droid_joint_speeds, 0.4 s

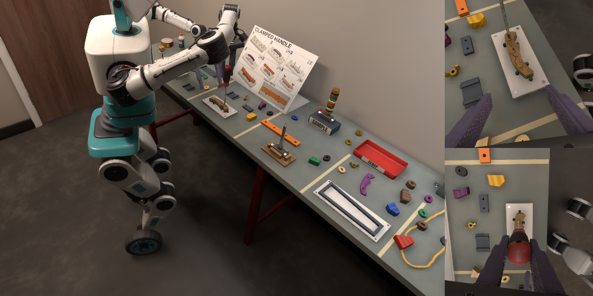R joints 113 2 -99 75 -65 89 -38, 456 41 208, -1 0 -100, -95 -31 1, 33. L joints 73 71 -84 119 100 -54 -35, 415 178 70, 14 -56 -82, -97 -25 0, 90. Torso joints 323. Base. Camera 155 -1097 889, 19 69 -70, 98 -21 5

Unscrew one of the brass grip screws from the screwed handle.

[0.18, -0.04, -0.26, -0.03, 0.26, -0.16, 1.96, 1.00, 0.01, 0.00, 0.00, 0.00, 0.01, -0.01, 0.00, 0.29, -0.004, 0.000, 0.000, 0.000]
